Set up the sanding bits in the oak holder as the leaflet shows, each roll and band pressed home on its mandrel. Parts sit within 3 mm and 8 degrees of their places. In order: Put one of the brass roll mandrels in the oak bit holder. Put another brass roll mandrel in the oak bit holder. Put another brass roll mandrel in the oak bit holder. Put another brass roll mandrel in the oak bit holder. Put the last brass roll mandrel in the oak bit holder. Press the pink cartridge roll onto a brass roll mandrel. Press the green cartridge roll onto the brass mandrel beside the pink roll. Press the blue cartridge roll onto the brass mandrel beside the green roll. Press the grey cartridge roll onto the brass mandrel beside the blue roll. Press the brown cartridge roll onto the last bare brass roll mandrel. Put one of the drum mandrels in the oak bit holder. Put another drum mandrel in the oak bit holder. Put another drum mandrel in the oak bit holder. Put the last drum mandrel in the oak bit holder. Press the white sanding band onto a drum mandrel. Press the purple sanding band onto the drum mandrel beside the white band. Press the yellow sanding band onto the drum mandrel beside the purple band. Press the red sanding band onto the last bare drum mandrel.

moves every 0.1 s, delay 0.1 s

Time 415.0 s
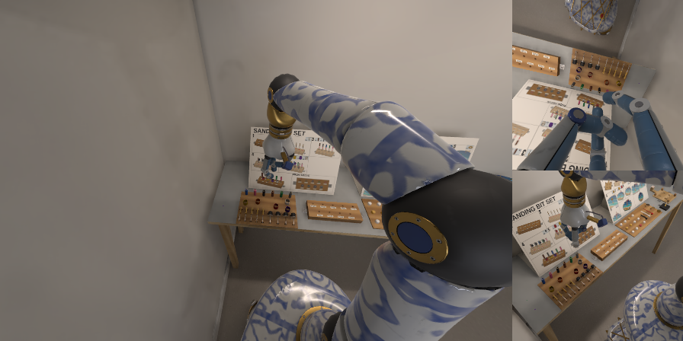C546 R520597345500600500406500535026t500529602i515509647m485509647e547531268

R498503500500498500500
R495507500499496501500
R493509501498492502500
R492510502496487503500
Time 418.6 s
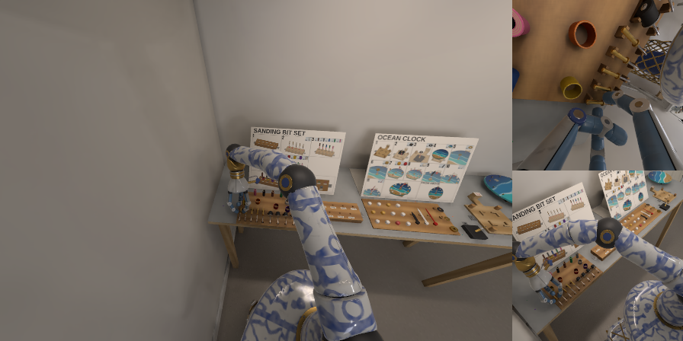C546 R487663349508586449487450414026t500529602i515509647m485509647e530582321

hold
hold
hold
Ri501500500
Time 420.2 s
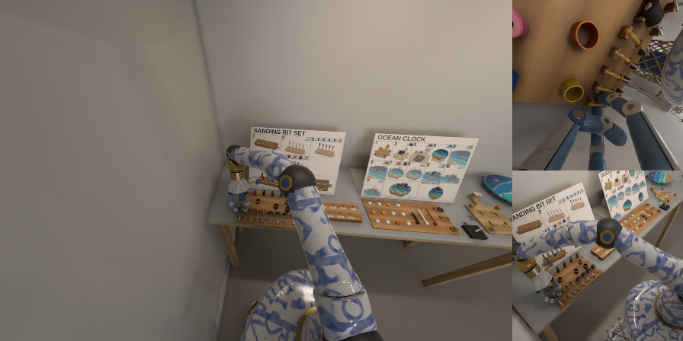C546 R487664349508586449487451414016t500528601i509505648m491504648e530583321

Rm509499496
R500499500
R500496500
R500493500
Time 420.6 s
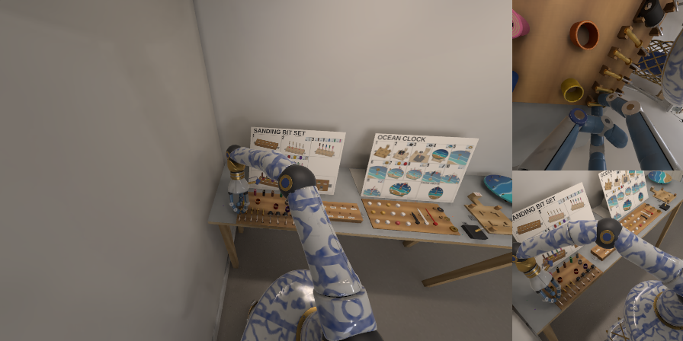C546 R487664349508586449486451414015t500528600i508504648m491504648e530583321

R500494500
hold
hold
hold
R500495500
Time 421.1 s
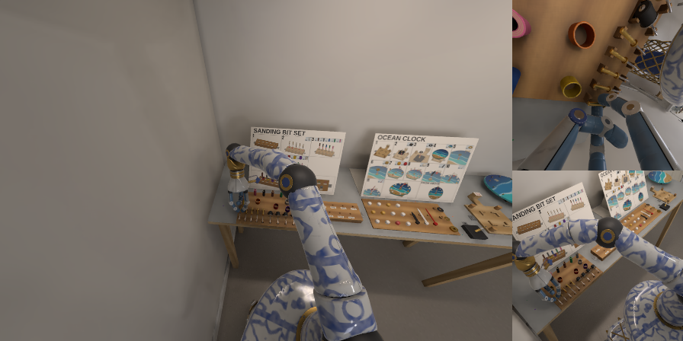C546 R487662349508586449486451414015t500528599i508504648m491504648e530582321

R502490500501501500500
R509487499504502498500
R517486499508504496500
R526485499513506493500
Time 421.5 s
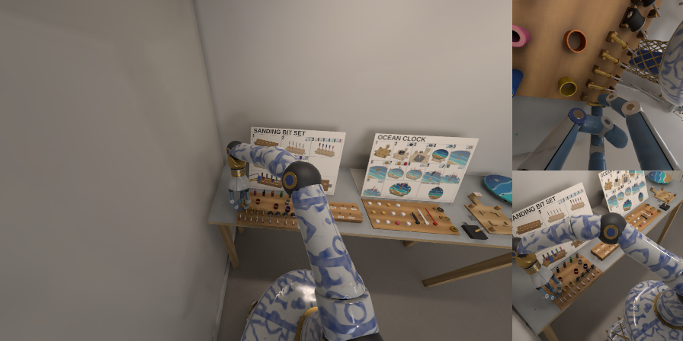C546 R490658349509588453484454412015t500528600i508504648m491504648e532578320

R536485499517508490500
R548485499519509489500
R558485500520509488500
R563486500520509488500
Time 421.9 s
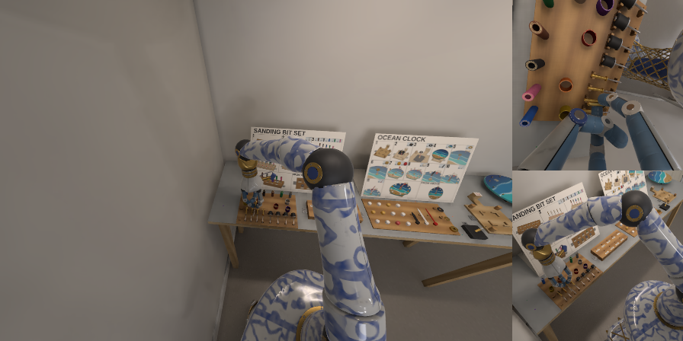C546 R507652350517595474469480407015t500528599i508504648m491504648e540559310

R564487500519509489500
R565488501518508489500
R566489501518508489500
R566490501517508490500
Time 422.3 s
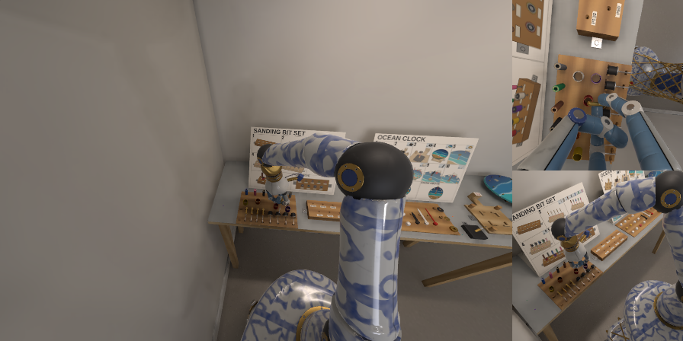C546 R535647351529596498456512411015t500528599i508504648m491504648e547544294

R566491501517507490500
R566493501517507490500
R566494501518508490500
R566494501518509489500
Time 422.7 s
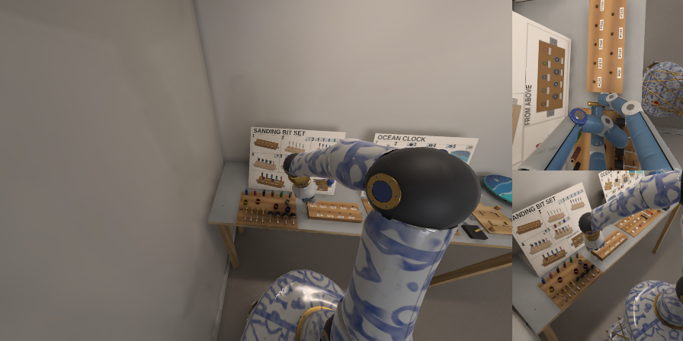C546 R563644352542589517450539422015t500528599i508504648m491504648e551536281

R566495501519509488500
R565497502520509488500
R562499502521509488500
R556502501521509488500
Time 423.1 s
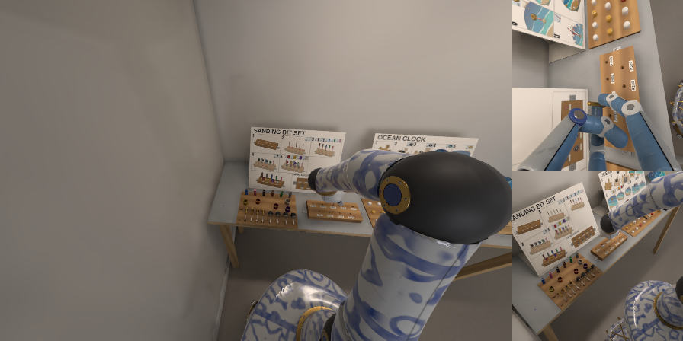C546 R591642353558574533449565444015t500528599i508504648m491504648e552534277

R546504501520509488500
R535505502518508489500
R524507503514506492500
R513508503508503495500
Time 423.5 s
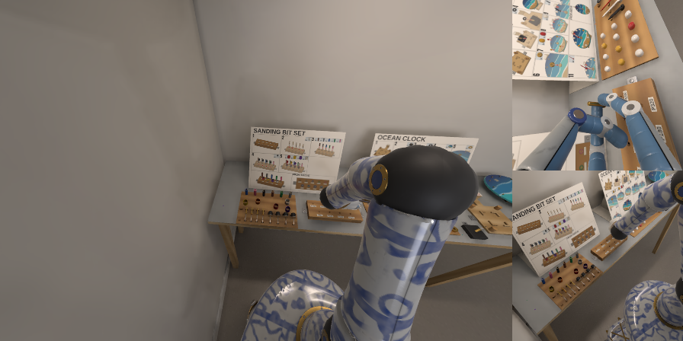C546 R609643353572555542454583469015t500528600i508504648m491504648e554538284

R506508502504501497500
R502506501
hold
hold
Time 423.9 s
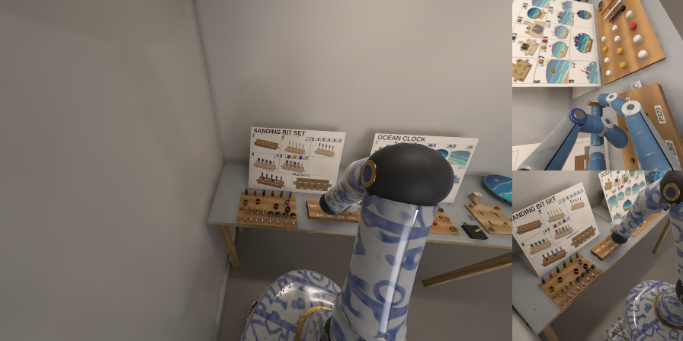C546 R612646353574551544456586474015t500528599i508504648m491504648e556541290

hold
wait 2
R500499501
hold
hold
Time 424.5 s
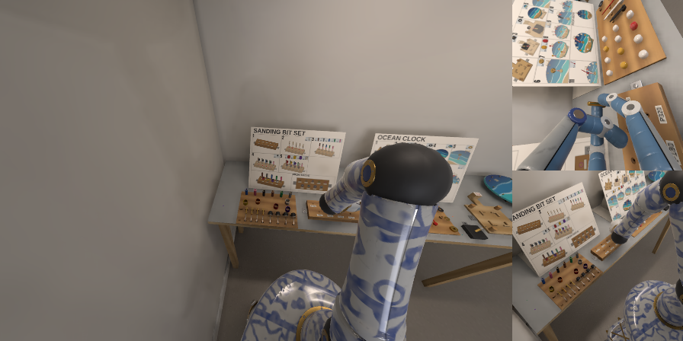C546 R612646354574550544457586474015t500528600i508504648m491504648e556542291

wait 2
R501502499499500500500
R501504497
R501505497498500499500
R500505498
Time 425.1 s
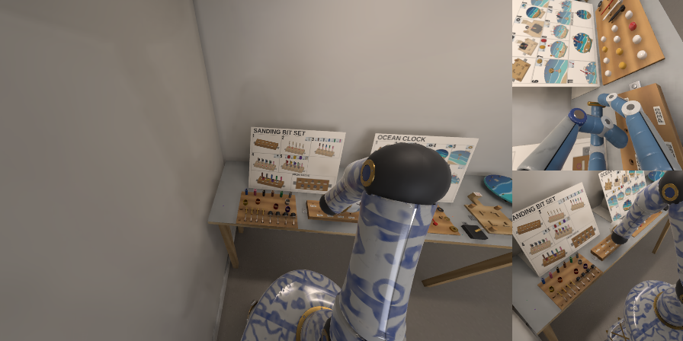C546 R612647353575551543457586474015t500528599i508504648m491504648e556542291

R500505499
R500505500
R500505500
R500506500
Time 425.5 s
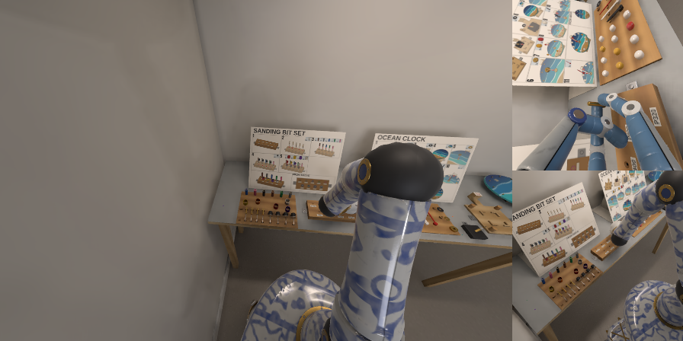C546 R612649353575551543457586472015t500528600i508504648m491504648e556543293

R500506500
R500506500
R500505500
R500505500
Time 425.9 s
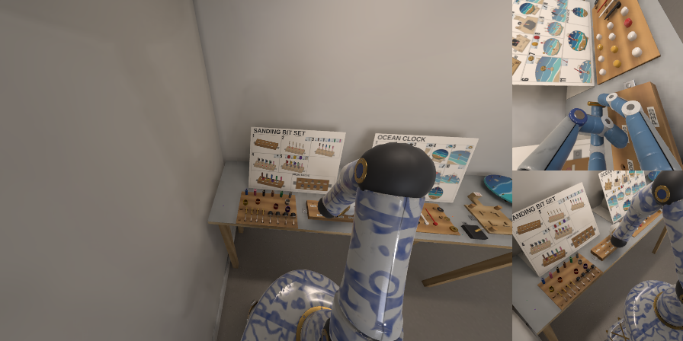C546 R612652353575551543457586472015t500528599i508504648m491504648e556545295

R500505500
R500505500
R500503499
hold
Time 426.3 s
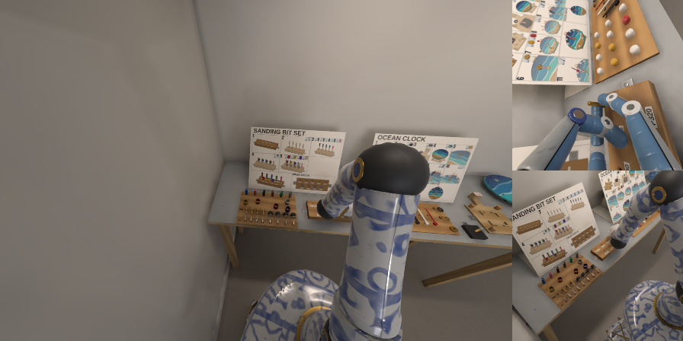C546 R612654353575551543457586472015t500528599i508504648m491504648e557546297

R500500500
hold
Rt500499499i504502500m496502500
hold
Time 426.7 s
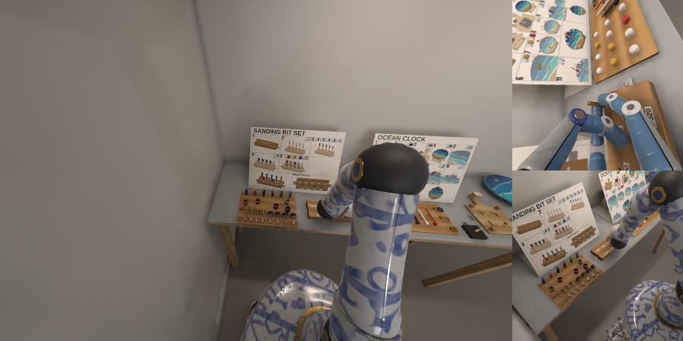C546 R612654353575551543457586472016t500528599i509504648m491504648e557546297

Rt500499499
Rt500500499i504502500m496502500
Ri503502500m497503500
Ri502502499m498502499
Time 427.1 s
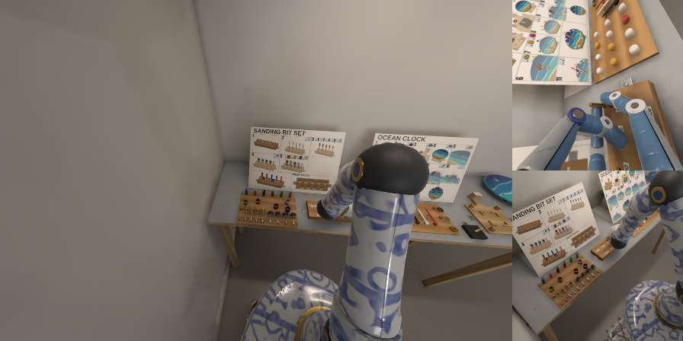C546 R612654353575551543457586472022t500527598i513507648m486506648e557546297

Rt500500501
Rt500500502
Rm500501500
Rt500501502
Rt500501503
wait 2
R496498497
R491495495
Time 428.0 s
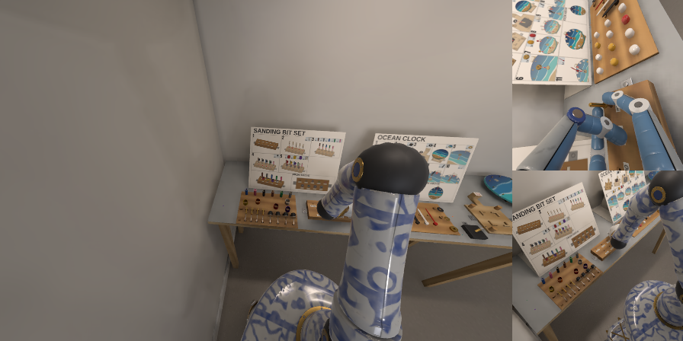C546 R612654353575551543457586472025t500528602i514508647m486509647e557546297

R482491492498499502500
R473489490494498504500
R463488491488495506500
R455490493482493509500
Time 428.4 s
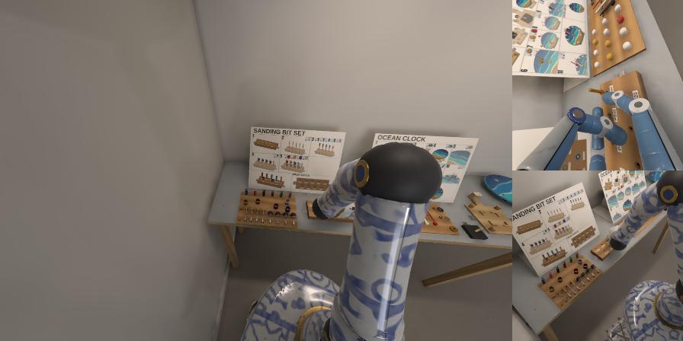C546 R603650349572556541455583467025t500528602i514508647m486509647e554542292

R449492495479492512500
R443494498478491513500
R439496500478491513500
R438498501478491512500
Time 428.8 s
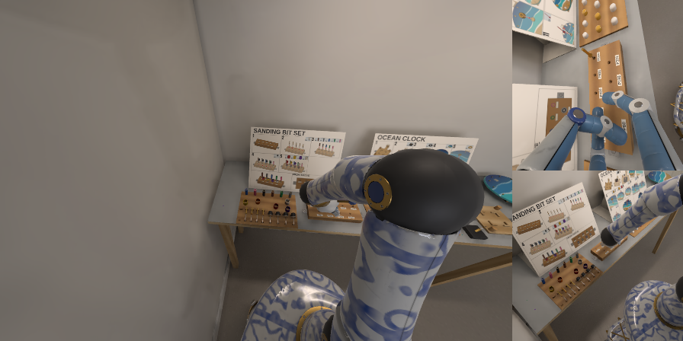C546 R581648347558576530450562440025t500528602i514508647m486509647e549535280

R437499502479492512500
R436500502479492513500
R436501502480492513500
R437502503480492512500
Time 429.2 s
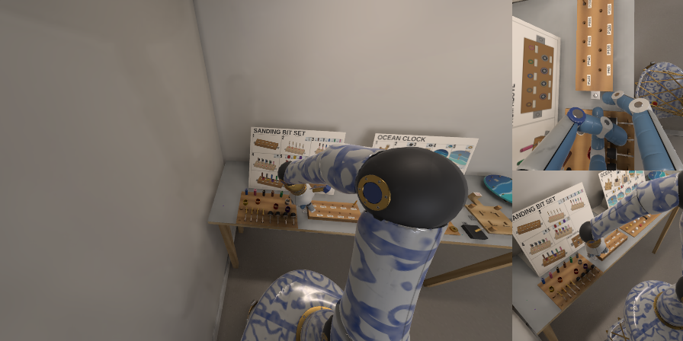C546 R554648347542590511450533420025t500528602i514508647m486509647e548536282

R437503504479492512500
R437505504479492513500
R439506504479491513500
R440507505479491513500
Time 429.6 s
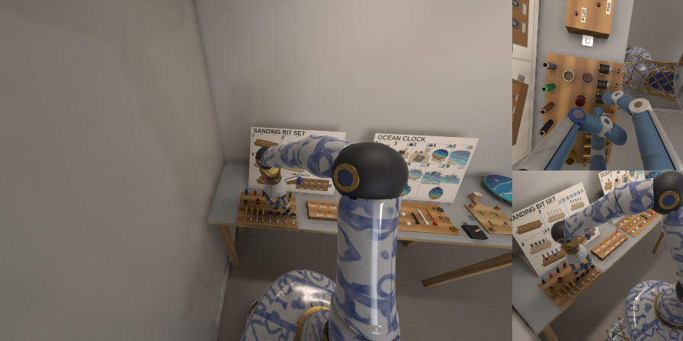C546 R527649347527596488457500410025t500528602i514508647m486509647e546544294

R444508505478491513500
R448510505477491514500
R457511505478492513500
R465511504480493512500
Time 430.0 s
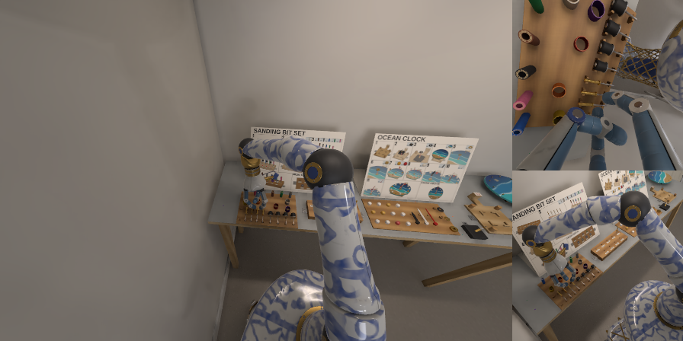C546 R504652348514591460472465410025t500528602i514508647m486509647e541561311

R474512503484494510500
R482513502488495507500
R491512501493497504500
R496510500497499502500
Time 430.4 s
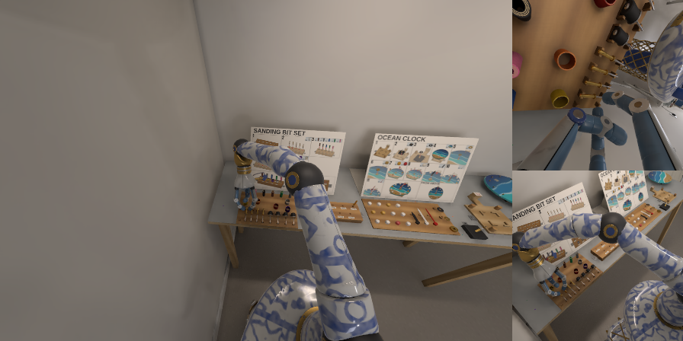C546 R494657349508582443485444418025t500528602i514508647m486509647e534580321

R499506500
hold
hold
hold
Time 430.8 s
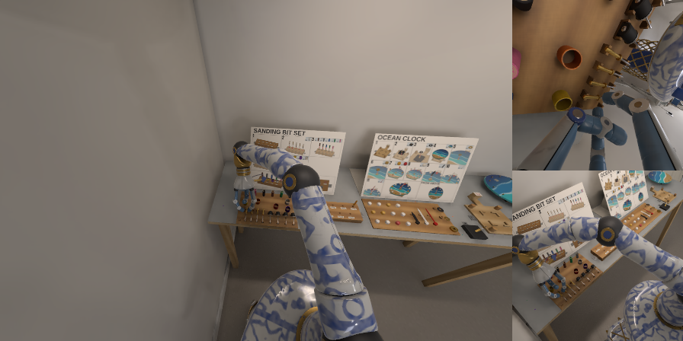C546 R493659349507581442486443419025t500528602i514508647m486509647e533583322

R501503500500501501500
R501507501500502501500
R501508501
R500508500
